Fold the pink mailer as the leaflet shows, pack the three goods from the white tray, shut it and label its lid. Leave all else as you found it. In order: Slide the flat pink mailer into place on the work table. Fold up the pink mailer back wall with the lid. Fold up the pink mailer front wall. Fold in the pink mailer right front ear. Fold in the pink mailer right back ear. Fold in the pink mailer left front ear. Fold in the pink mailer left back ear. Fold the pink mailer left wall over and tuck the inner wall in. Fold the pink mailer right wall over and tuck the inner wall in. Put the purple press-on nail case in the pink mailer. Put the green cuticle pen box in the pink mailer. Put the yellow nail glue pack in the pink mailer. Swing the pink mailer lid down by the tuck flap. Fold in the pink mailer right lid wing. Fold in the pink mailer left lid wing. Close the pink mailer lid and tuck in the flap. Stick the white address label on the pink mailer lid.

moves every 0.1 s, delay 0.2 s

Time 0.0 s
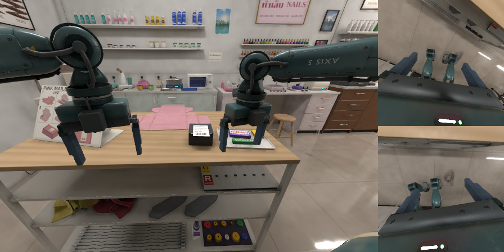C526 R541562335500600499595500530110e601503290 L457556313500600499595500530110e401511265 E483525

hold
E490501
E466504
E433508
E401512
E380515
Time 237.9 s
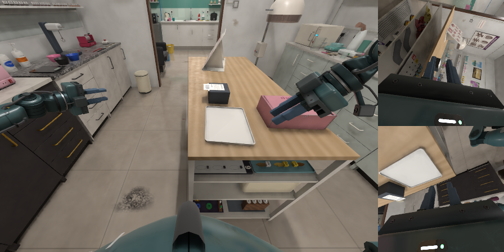C542 R562564325445582518469500405030e634536256 L415574379557524579515403519025e373553261 E500541

B500516479
B501519474
B501521471
B501524468
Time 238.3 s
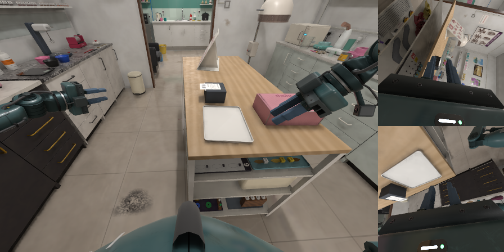C542 R562564325445582518469500405030e634536257 L415574379557524579515403519025e374553261 E500541

B501526464
B501528462
B501530459
B501532457
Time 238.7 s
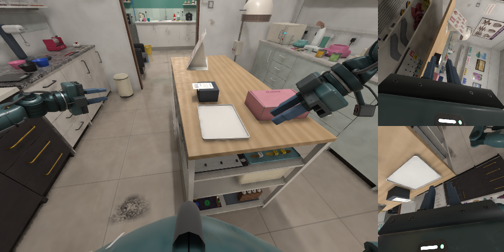C542 R562564325445582518469500405030e635536257 L415574379557524579515403519025e374553260 E500541

B501534453
B502535452
B502537450
B502538449
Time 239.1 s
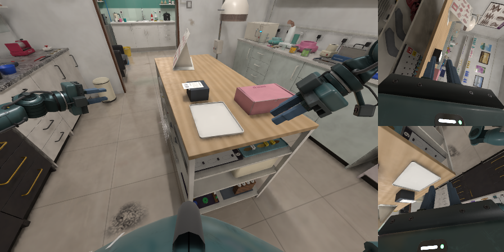C542 R562564325445582518469500405030e635536258 L415574379557524579515403519025e375553259 E500541

B502538449
B502538448
B501538447
B502539446
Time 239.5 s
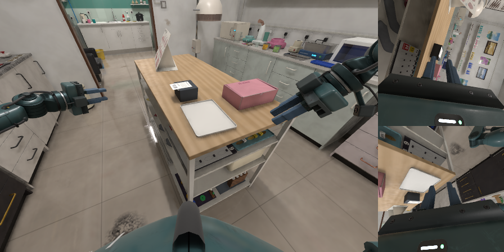C542 R562564325445582518469500405030e635536258 L415574379557524579515403519025e375553260 E500541

B502538448
B502538450
B501537451
B501535451
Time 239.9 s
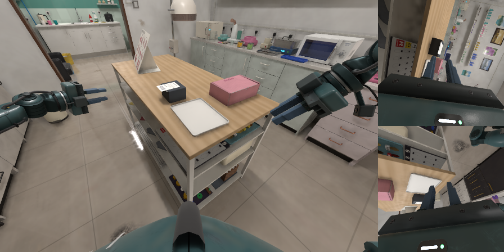C542 R562564325445582518469500405030e635536258 L415574379557524579515403519025e375553259 E500541

B502534453
B502533455
B501531458
R500500500 B501529460
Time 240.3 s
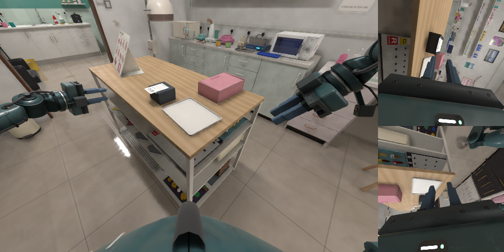C542 R562564325445582518469500405030e635536257 L415573379557524579515403519025e374553260 E500541

B501527463
B501525467
B500522471
B500520473
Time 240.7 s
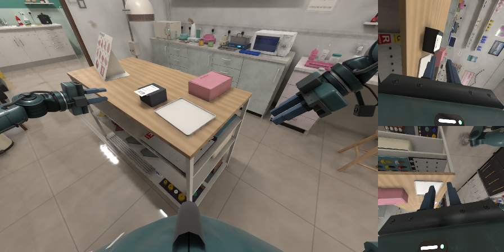C542 R562564325445582518469500405030e635536257 L415574379557524579515403519025e374553260 E500541

B500517476
B501514481
B501510486
B500507490
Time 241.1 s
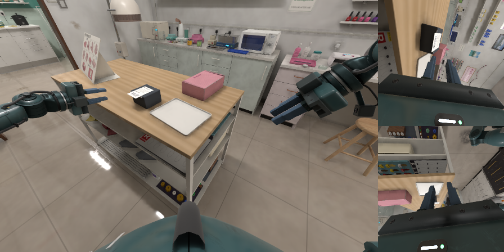C542 R562564325445582518469500405030e634536256 L415574379557524579515403519025e374553261 E500541

B500505493
hold
hold
hold
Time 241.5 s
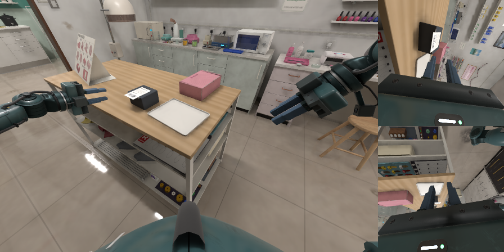C542 R562564325445582518469500405030e634536256 L415573379557524579515403519025e373553262 E500541

hold
hold
L507506513
L514512526e514515527
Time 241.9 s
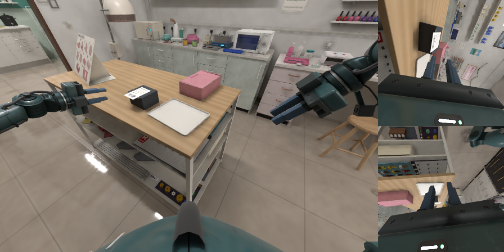C542 R562564325445582518469500405030e634536255 L415574379557524579515403519025e373553262 E500541

L517515531500501500500e519521532
L514514528
L508508516
L503502505
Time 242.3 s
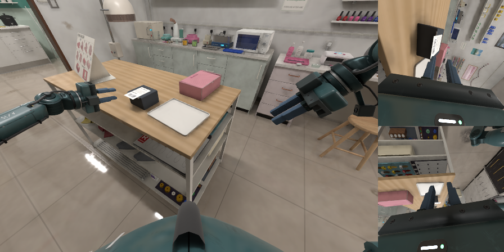C542 R562564325446582518469500405030e634535255 L420579389558524578515403519025e379558271 E500541

hold
hold
L505511508e508511507
L510521516500500499497e517520516
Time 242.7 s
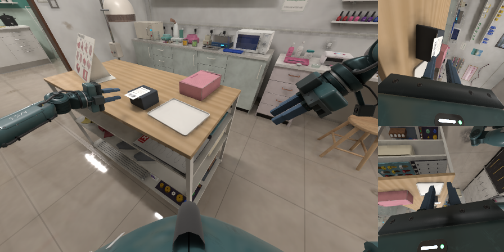C542 R562564325445582518469500405030e634535255 L422580392557524578515403519025e382560275 E500541

L514523520e521518520
L514516521e522514520
L513509517e518508517
L509503512e512503512
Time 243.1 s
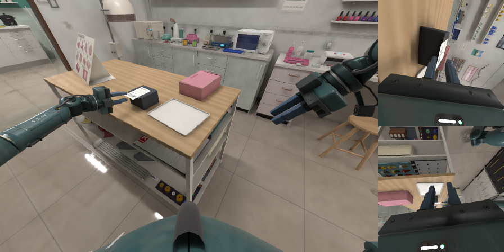C542 R562564325446582518469500405030e634536255 L426587399558524578514403519022e388566281 E500541

L505499506e506501506
Le502501503
L500500500
L500500500499500500478
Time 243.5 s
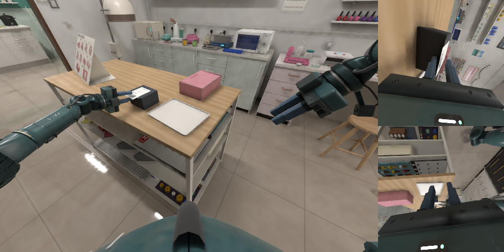C542 R562564325445582518469500405030e634536255 L429589403558524578514403519022e393569286 E500541

hold
hold
hold
hold
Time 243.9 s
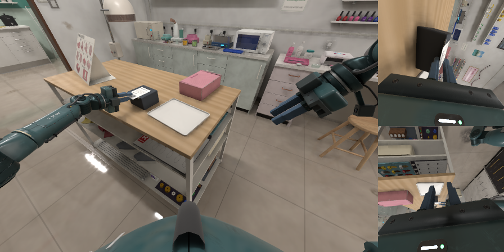C542 R562564325445582518469500405030e634536255 L430589404558524578514403520007e393568286 E500541

hold
hold
hold
L498492498
L496480496
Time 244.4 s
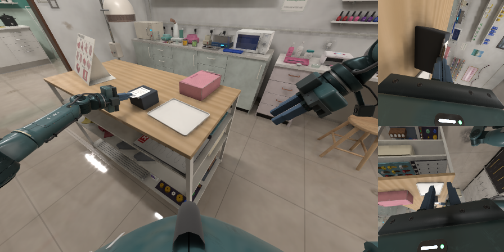C542 R562564325445582518469500405030e634536255 L430588404558523578514403519000e393568287 E500541

L491467489
L488464484
L486464482
L485464480
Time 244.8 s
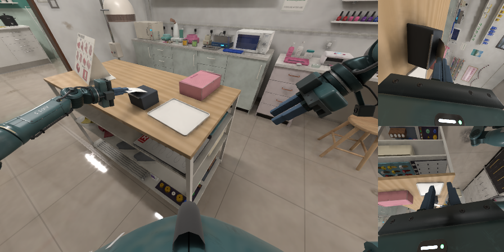C542 R562564325445582518469500405030e634536255 L427578400558524578514403520000e389564284 E500541

L484466478
L483469477
L485474480
L488479484
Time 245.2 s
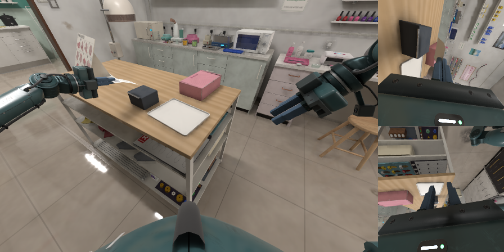C542 R562564325445582518469500405030e634536255 L420563391557525578514403520000e381555276 E500541

L494488491
L498496497
hold
hold
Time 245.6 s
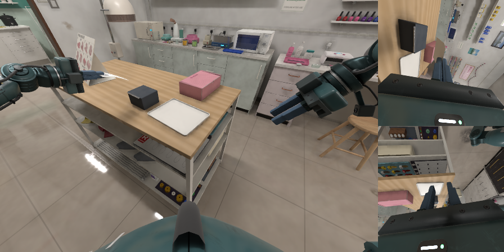C542 R562564325445582518469500405030e634536255 L416555385558525578514403520000e376551269 E500541

L500500500501500500500
B500498502
B500496505
B500493509
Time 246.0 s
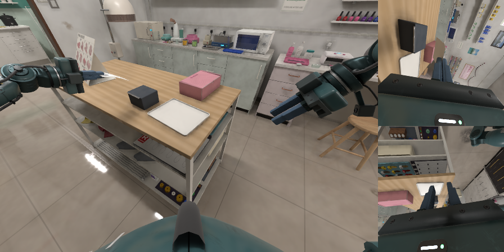C542 R562564325445582518469500405030e634536255 L416555385558524578514403519000e376552269 E500541

B501490513
B501487517
B501484520
B501481524
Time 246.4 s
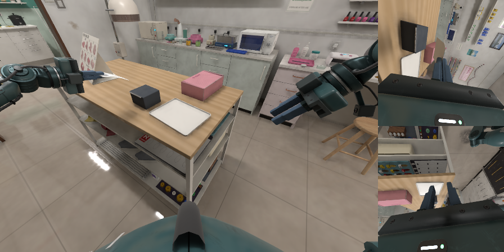C542 R562564325446582518469500405030e633536254 L416555385558524578514403519000e376552270 E500541

B501479527
B501477530
B502475533
B502472536
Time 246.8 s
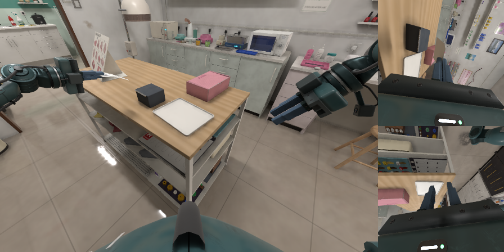C542 R562564325446582518469500405030e633535254 L416555385558524578514403519000e376552270 E500541

B502470539
B502469541
B503467543
B503465544
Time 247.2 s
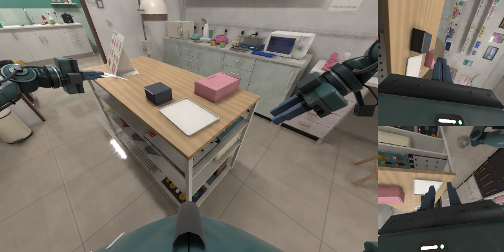C542 R562564325445582518469500405030e632536253 L416555385558524578514403519000e375552271 E500541

B503464547
B503463549
B503462549
B503461550
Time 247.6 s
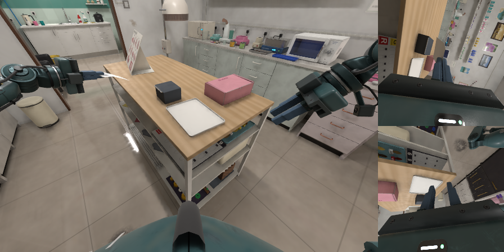C542 R562564325445582518469500405030e632536253 L416555385558524578514403519000e375552271 E500541

B503461550
B503462550
B503462550
B503461550
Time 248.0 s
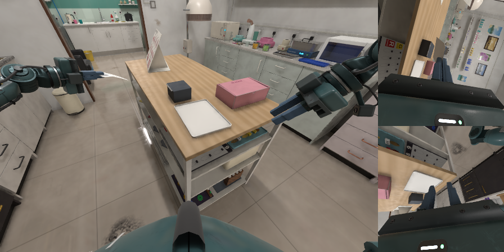C542 R562564325445582518469500405030e632536253 L416555385558524578514403519000e375552271 E500541

B503461550
B503463548
B503464547
B503465546
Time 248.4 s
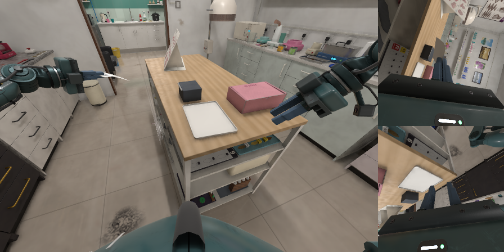C542 R562564325445582518469500405030e632536253 L416555385558524578514403519000e375552271 E500541

B503466544
B503467542
B502469540
B502471538
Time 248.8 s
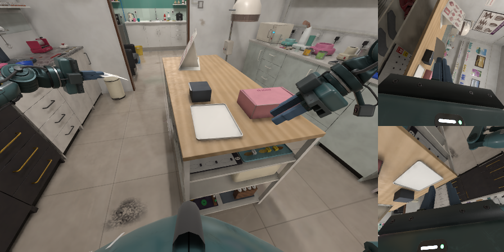C542 R562564325445582518469500405030e632536253 L416555385558524578514403519000e375552271 E500541

B502474534
B502476531
B501478529
B501480526
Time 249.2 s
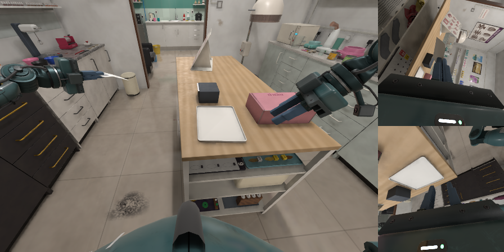C542 R562564325445582518469500405030e633536254 L416555385558524578514403519000e376552270 E500541

B501483521
B501486518
B500489515
B500492511
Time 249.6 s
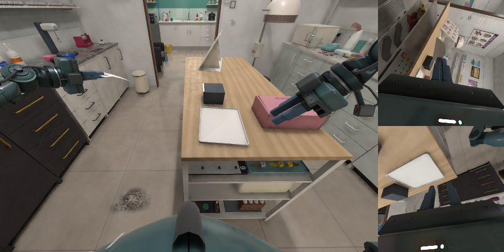C542 R562564325445582518469500405030e633535254 L416555385558524578514403519000e376552270 E500541

B500494507
hold
B500499501
B500497500
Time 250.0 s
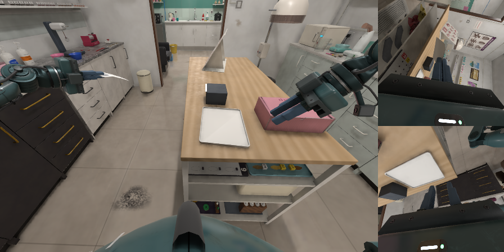C542 R562564325445582518469500405030e634535255 L416555385558524578514403519000e376552269 E500541

B501493500
B501490499
B500487499
B500484499
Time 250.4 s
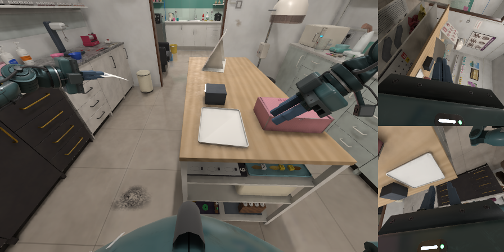C542 R562564325446582518469500405030e633536255 L416555385558524578514403519000e376552269 E500541

B501481498
B501479498
B501476498
B501474498
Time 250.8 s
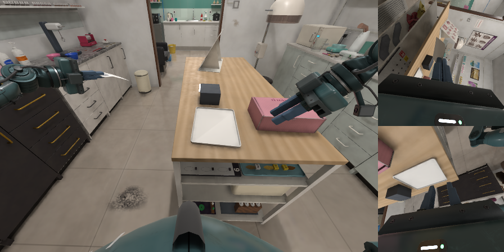C542 R562564325446582518469500405030e633536255 L416555385558524578514403519000e375552269 E500541

B501472497
B502470497
B502468497
B501467497
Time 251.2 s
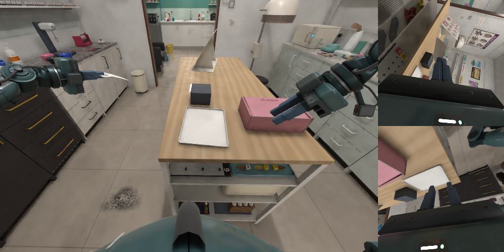C542 R562564325446582518469500405030e632536255 L416556385558524578514403519000e375552269 E500541

B501465497
B502463497
B502462497
B502462497
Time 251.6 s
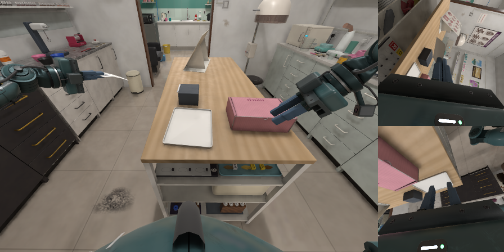C542 R562564325446582518469500405030e632536255 L416555385558524578514403519000e374552269 E500541

B501462497
B501461497
B502461496
B502461496
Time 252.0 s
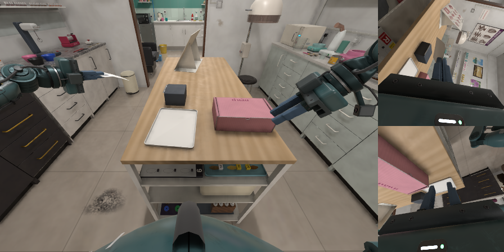C542 R562564325445582518469500405030e632536255 L416556385558524578514403519000e374552269 E500541

B502462497
B501463497
B501464497
B502466497
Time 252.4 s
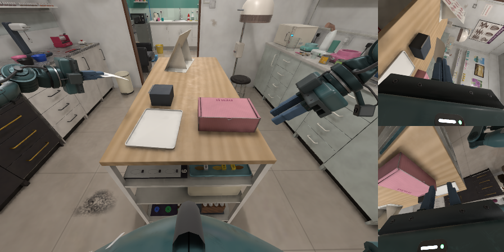C542 R562564325445582518469500405030e632536255 L416555385558524578514403519000e374552269 E500541

B502467497
B501468497
B501470497
B501473498
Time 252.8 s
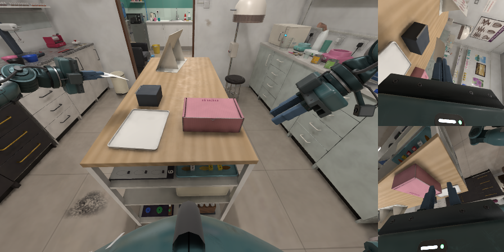C542 R562564325445582518469500405030e632536255 L416556385558524578514403519000e374552268 E500541

B501475498
B501477498
B501480498
B501483499
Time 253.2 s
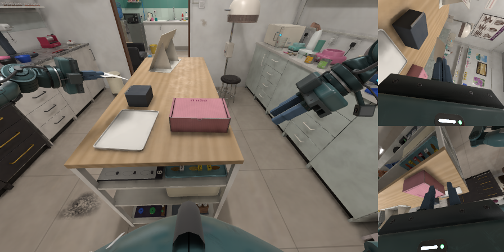C542 R562564325446582518469500405030e632536255 L416556385558524578514403519000e375552269 E500541

B501486499
B501489499
B500491499
B500494499
